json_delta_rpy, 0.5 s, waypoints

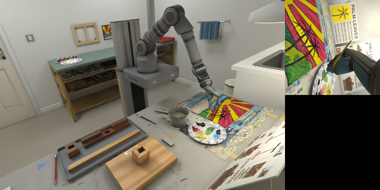R 508 64 75, 13 -45 -89, 96 28 0, 0, tips 13 35 105, 17 45 105, 3 46 106. Base. Camera 895 -626 551, -74 50 -45, 59 80 -10

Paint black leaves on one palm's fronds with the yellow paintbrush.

{"arm": {"position": {"x": 2.6, "y": -10.0, "z": -16.5}, "rotation": {"roll": 0.0, "pitch": 0.0, "yaw": -1.2}, "thumb": {"thumb_x": -1.4, "thumb_y": 5.4, "thumb_z": -1.9}, "index": {"index_x": -0.2, "index_y": -2.3, "index_z": -0.8}, "middle": {"middle_x": 0.7, "middle_y": -4.6, "middle_z": -2.6}}, "base": {"forward": 0.1, "left": -0.2, "turn_left": 0.0}}
